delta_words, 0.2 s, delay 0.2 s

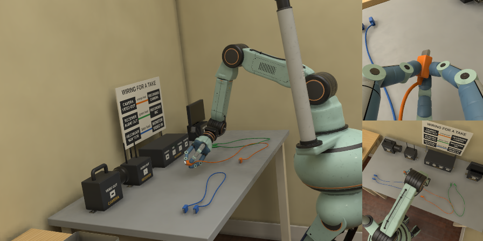R -24 510 1597, -56 41 -72, -43 60 68, 10, tips 0 -10 143, 7 11 147, -11 11 150. Base. Camera 587, -2 20 98, 99 12 0

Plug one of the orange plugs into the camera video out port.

R left 71 down 1 near 65 tipnear 13 cw 16 tipright 7 close 10t500518488i492480491m508484493
